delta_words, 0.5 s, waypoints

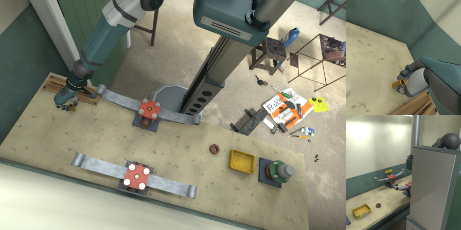R -309 809 334, 0 100 -2, -88 -1 -48, 12, tips 15 32 124, 24 58 126, 7 61 125. Base. Camera 866, 19 91 37, 98 -21 0

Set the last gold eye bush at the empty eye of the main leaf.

R right 76 up 66 near 33 tipnear 16 cw 14 tipright 5 close 12t502512497i499493498m500494498 B500500500
